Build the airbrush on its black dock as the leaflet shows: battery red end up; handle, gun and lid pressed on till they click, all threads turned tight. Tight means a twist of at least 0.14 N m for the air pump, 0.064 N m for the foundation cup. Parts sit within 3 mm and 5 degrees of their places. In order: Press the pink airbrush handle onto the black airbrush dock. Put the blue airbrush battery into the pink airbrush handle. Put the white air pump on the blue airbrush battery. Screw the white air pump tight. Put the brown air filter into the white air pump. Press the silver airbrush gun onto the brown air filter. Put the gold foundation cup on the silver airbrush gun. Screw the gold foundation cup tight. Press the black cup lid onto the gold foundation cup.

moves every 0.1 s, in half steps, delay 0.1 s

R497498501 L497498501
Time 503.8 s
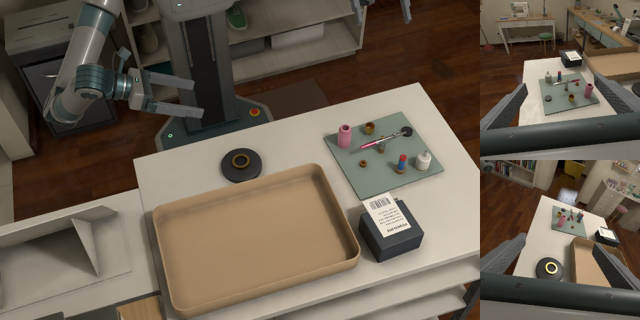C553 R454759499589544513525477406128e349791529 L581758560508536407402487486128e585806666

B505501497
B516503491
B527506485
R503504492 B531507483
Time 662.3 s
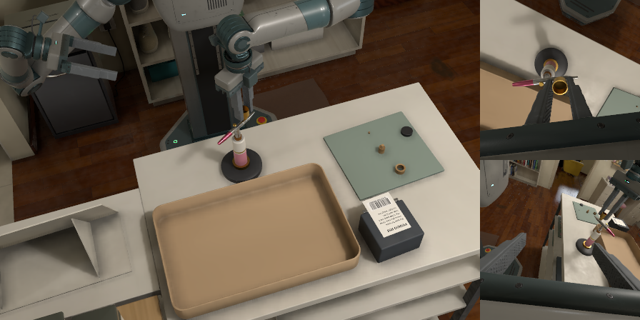C553 R395759537590544509520478405128e306798572 L482776499500600500571500570027e554719543

L501498503500554500500
L503498503500548500500
L503498503500546500500
L503498503500560500500
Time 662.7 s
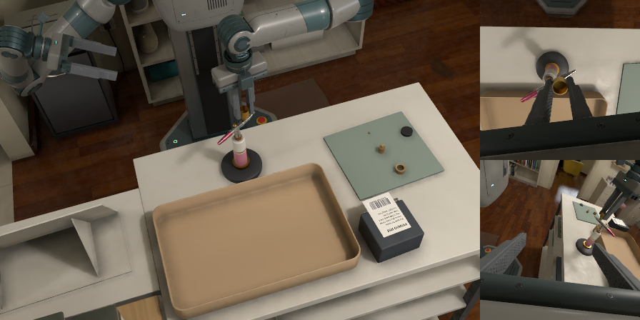C553 R395759537590544509520478405128e306798572 L482776499500600500592500540027e554721543

L501498503500588500500
L501498503500590500500
L501498503500566500500
hold
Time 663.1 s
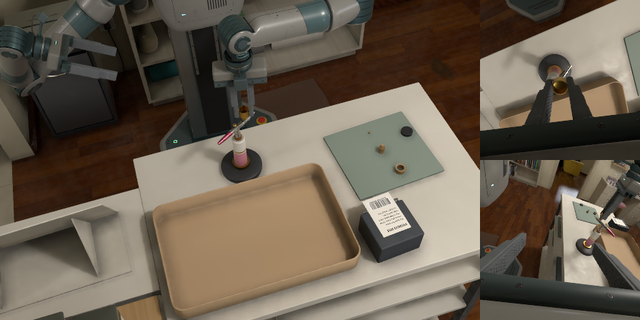C553 R395759537590544509520478405128e306798572 L482776499500600500600500499027e554723542

hold
hold
hold
L501498503500500500511
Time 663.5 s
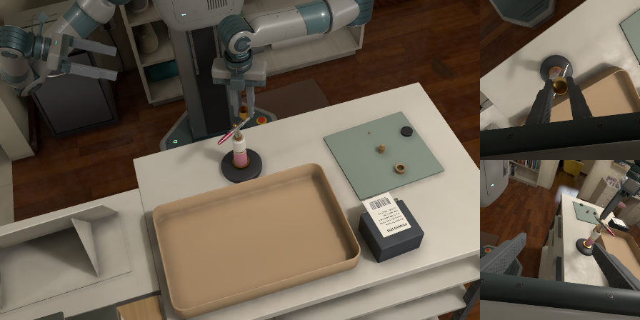C553 R395759537590544509520478405128e306798572 L482776499500600500599500485027e554723542

hold
hold
hold
L501498504500492500500
L501498504500456500500e497488501
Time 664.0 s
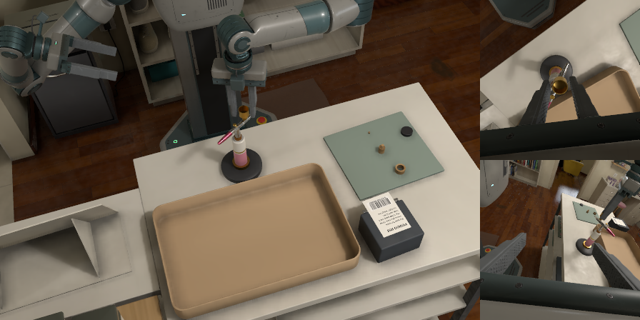C553 R395759537590544509520478405128e306798572 L482776499500600500599500485038e554723542

L501498503500414500500
L503498503500382500500
L503498503500368500500
L501498503500364500500
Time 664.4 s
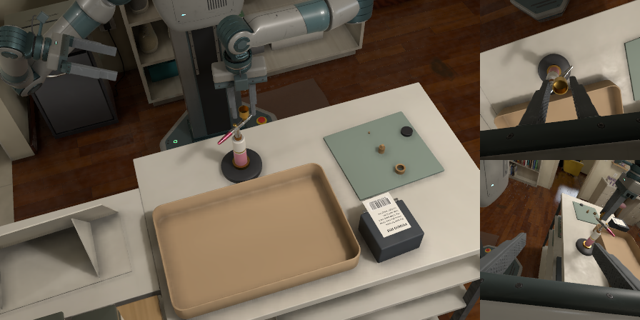C553 R395759537590544509520478405128e306798571 L482776499500600500598500522038e554721542

L501498503500364500500
L501498503500362500500e498476506
L501498503500362500500
L503498503500362500500
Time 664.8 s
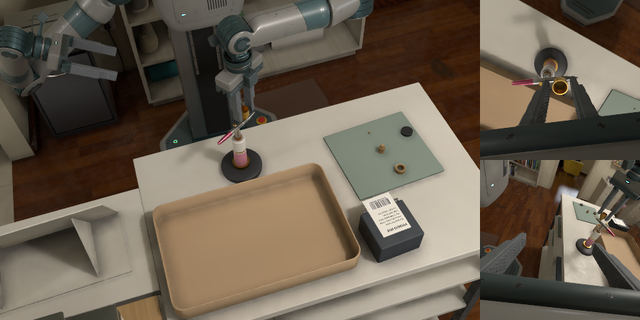C553 R395759537590544509520478405128e306798571 L482776499500600500555500584038e554718543

L501498503500362500500
L501498503500362500500
L501498503500362500500
L501498503498362499500e495472507
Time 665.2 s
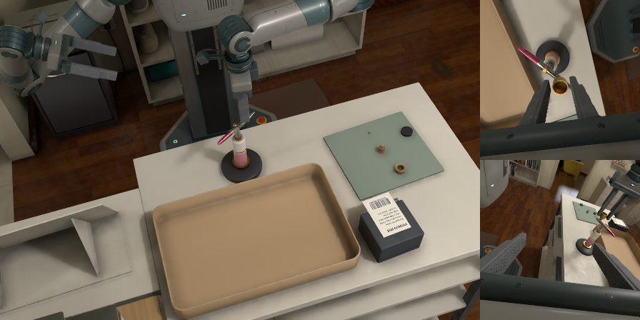C553 R395759537590544509520478405128e306798571 L482776499500600501480499598038e554714544

L501498503498362499500
L502498505500362500500
L501498503500362500500
L501498503500362500500
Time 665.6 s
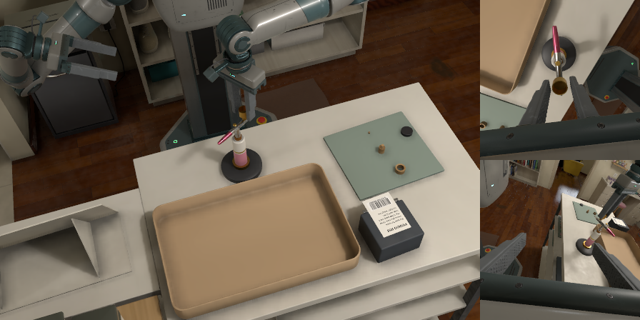C553 R395759537590544509520478405128e306798571 L482776499500600500417500555038e553709546

L501498503500362500500e491466507
L501496503500362500500
L501498504500362500500
L501498503500362500500
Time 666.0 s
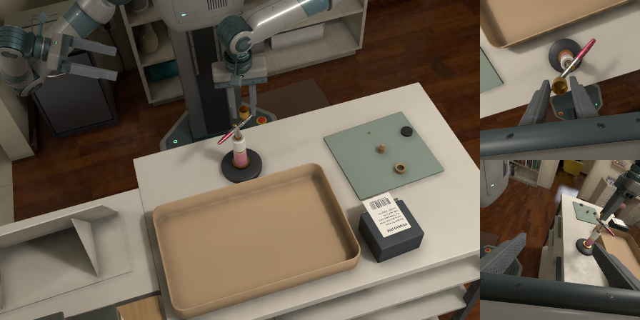C553 R395759536590544509520478405128e306798571 L482776499500600500402500481038e552704547

L503498503500362500500
L501498503500362500500
L503498503500370500500
L501498503500406500500e485472507
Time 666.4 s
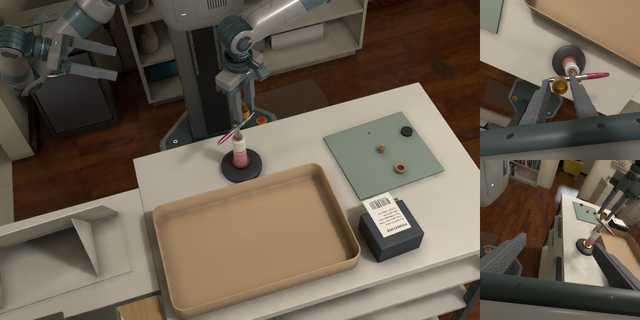C553 R395759537590544509520478405128e306798572 L482776499500600500444500417038e551699549

L501498503500448500500
hold
L503498503500494500500
hold
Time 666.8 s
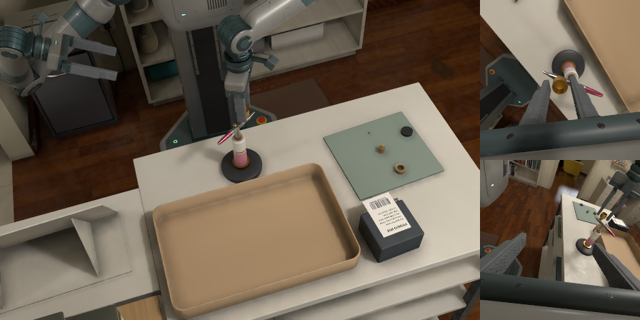C553 R395759537590544509520478405128e306798571 L482776499500600500482500402038e550695550

hold
L501498503
L501498503500500500462
hold
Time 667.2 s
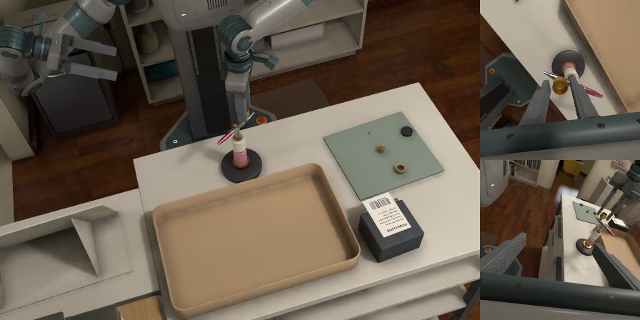C553 R395759537590544509520478405128e306798571 L482776499500600500483500402038e550695550

hold
hold
L501498503500524500500
L501498503498564499500
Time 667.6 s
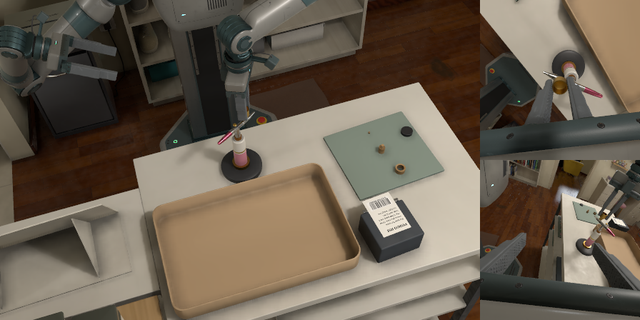C553 R395759537590544509520478405128e306798571 L482776499500600500482500402027e549695550

L501498503498602499500
L501498503499624502500
L501498503499632502500
L501498503499634502500
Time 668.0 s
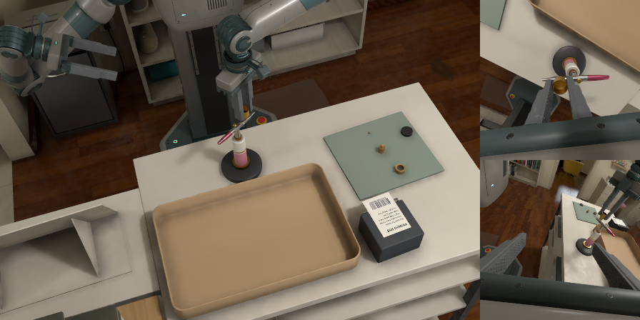C553 R395759537590544509520478405128e306798571 L482776499500600500433500425027e551699549

L501498503497636501500
L501498503499636502500e506532489
L501498503499636502500
L501498503499636502500
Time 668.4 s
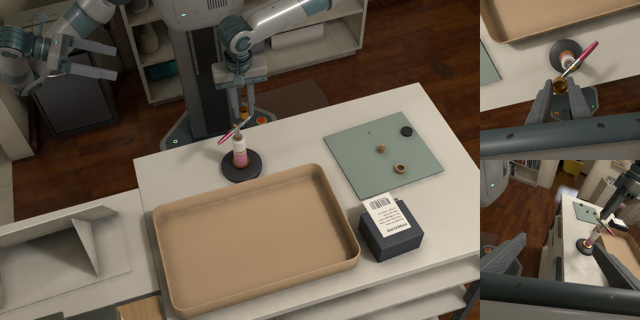C553 R395759537590544509520478405128e306798571 L482776499500600500400500492027e553705547

L501498503499636502500
L501498503499636502500
L501498503499636502500
L501498504499636502500e503528492
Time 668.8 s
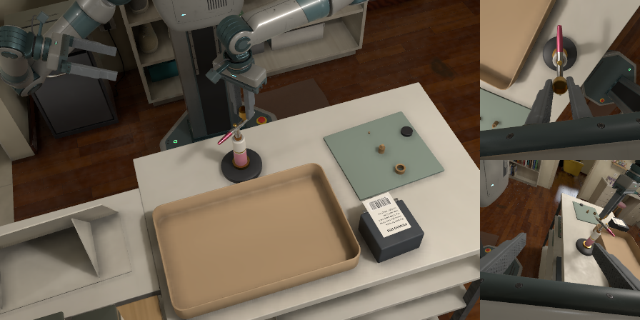C553 R395759537590544509520478405128e306798571 L482776499500600500423500564027e554710545

L501498504499636502500
L501498503499636502500
L501498503500636500500
L501498503500636500500
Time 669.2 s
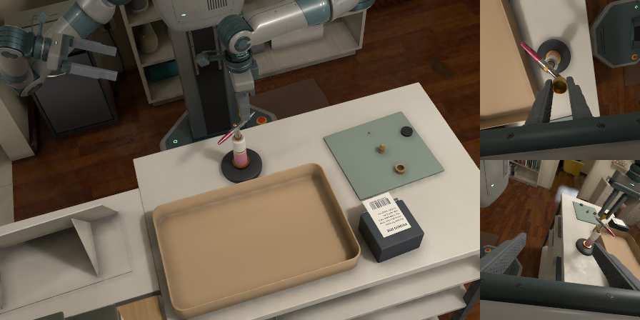C553 R395759537590544509520478405128e306798571 L482776499500600500489500599027e554714544

L501498504500636500500
L501498503500636500500e498522493
L501498503500636500500
L501498503500636500500
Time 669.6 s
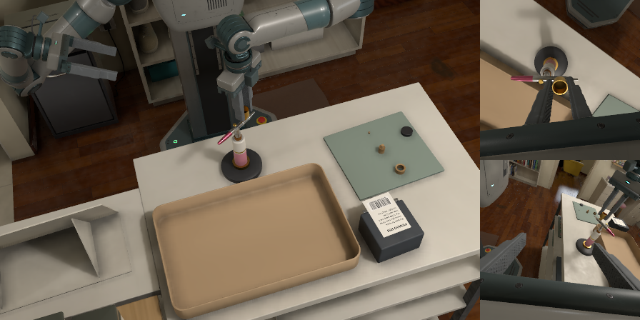C553 R395759537590544509520478405128e306798571 L482776499500600500562500579027e554718543

L501498503500626500500
L501498503500606500500
L501498504500584500500
L501498504500568500500
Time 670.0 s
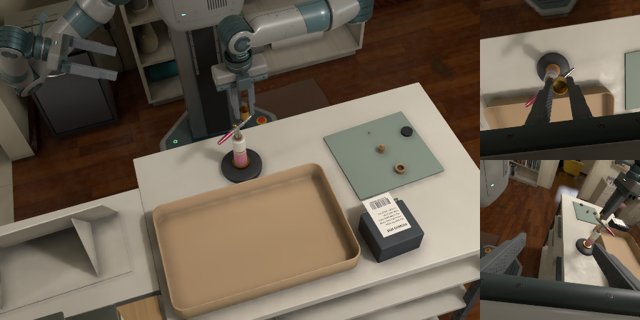C553 R395759537590544509520478405128e306798572 L482776499500600500597500523027e554722542

L501498503500556500500
L501498503500546500500
L501498503500534500500
hold
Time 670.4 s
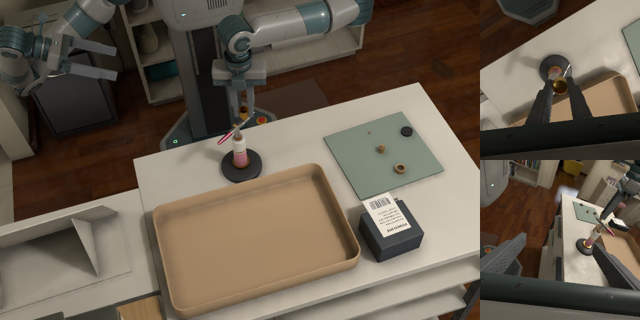C553 R395759537590544509520478405128e306798572 L482776499500600500600500491027e554723542

hold
hold
hold
L501498503500522500500e498500499
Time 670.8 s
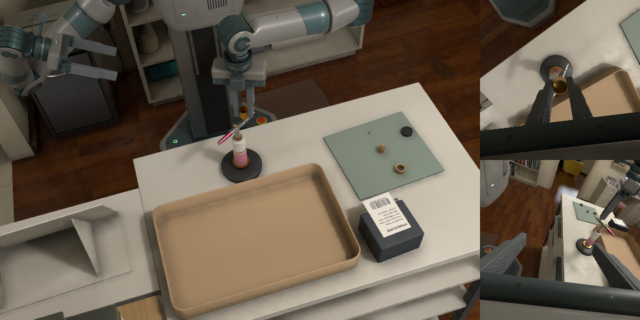C553 R395759537590544509520478405128e306798572 L482776499500600500599500485027e554724542

L501498503500542500500
L501498503500540500500
hold
hold
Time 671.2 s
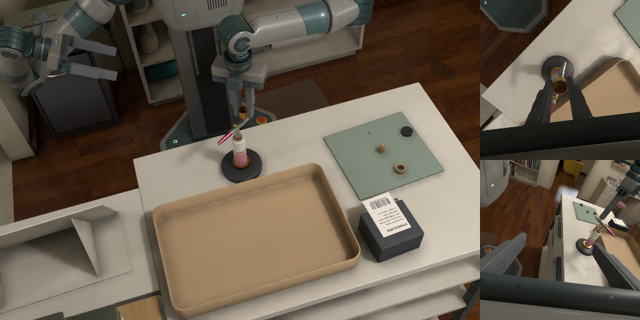C553 R395759537590544509520478405128e306798571 L482776499500600500595500468027e554724542

hold
hold
L501498503500524500500
L501498503500542500500
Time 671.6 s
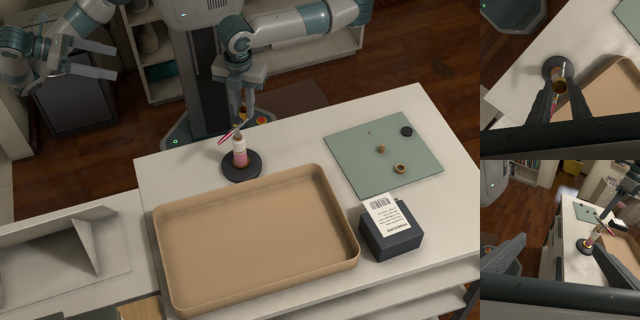C553 R395759537590544509520478405128e306798571 L482776499500600500594500466027e554724542

L501498503500540500500
hold
hold
hold
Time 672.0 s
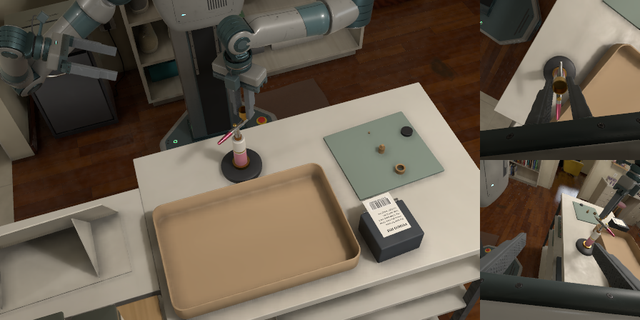C553 R395759537590544509520478405128e306798571 L482776499500600500586500448027e554725542

hold
L501498504500522500500
L501498503500542500500
L501498503500540500500
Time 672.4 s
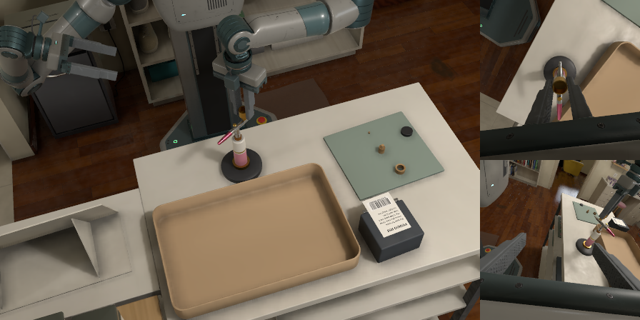C553 R395759537590544509520478405128e306798571 L482776499500600500582500443027e554725542

hold
L501498503500510500500
hold
hold
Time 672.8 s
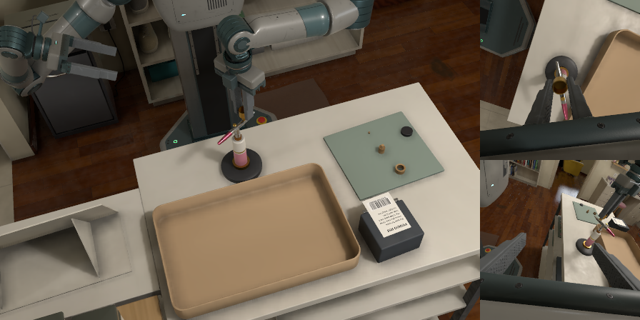C553 R395759537590544509520478405128e306798571 L482776499500600500573500432027e554726541

hold
L501498503500520500500
L501498503500538500500
L501498503500536500500
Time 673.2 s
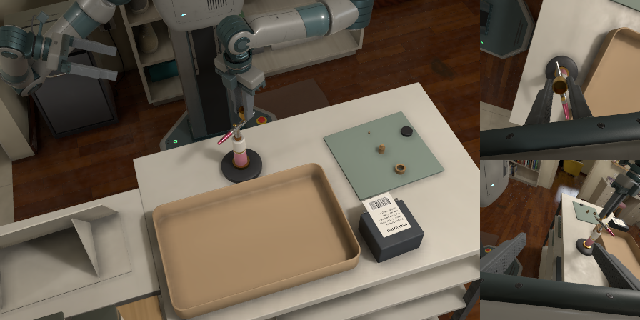C553 R395759537590544509520478405128e306798571 L482776499500600500570500428027e554726541

hold
hold
hold
hold
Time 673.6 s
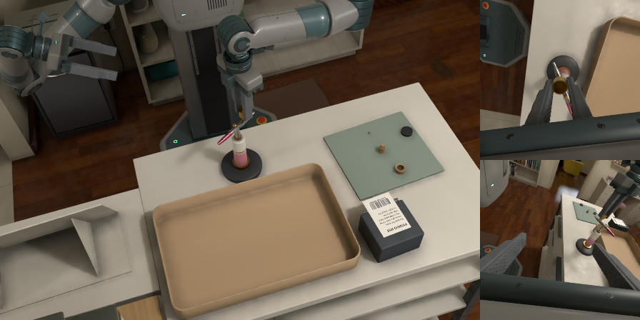C553 R395759537590544509520478405128e306798571 L482776499500600500560500420027e554726541

L501498503500500500511
hold
hold
hold
L502498505500494500500
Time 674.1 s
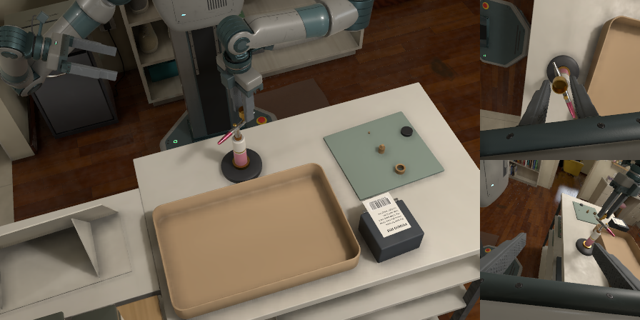C553 R395759537590544509520478405128e306798571 L482776499500600500560500420038e554726541

L502498505500454500500
L501498503500410500500e499488502
L501498503500374500500
L501498503500360500500
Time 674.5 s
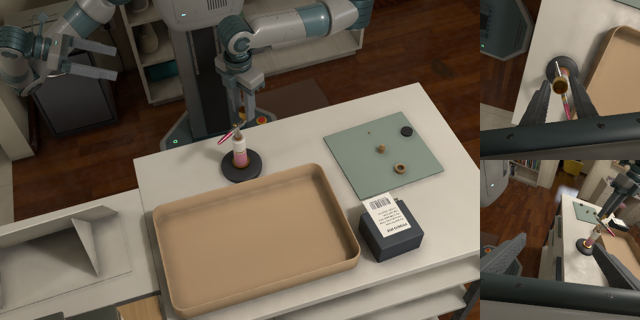C553 R395759537590544509520478405128e306798571 L482776499500600500575500434038e554726541

L501498503500354500500
L501498503500354500500e501478504
L501498503500352500500
L503498503500352500500
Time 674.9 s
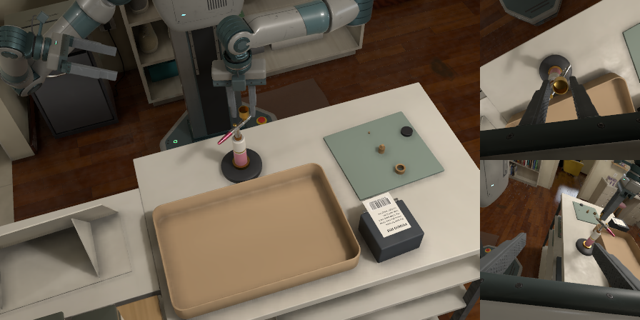C553 R395759537590544509520478405128e306798571 L482776499500600500600500508038e554723542

L501498503500352500500
L503498503500354500500
L501498503500354500500
L501498503500352500500e498476506
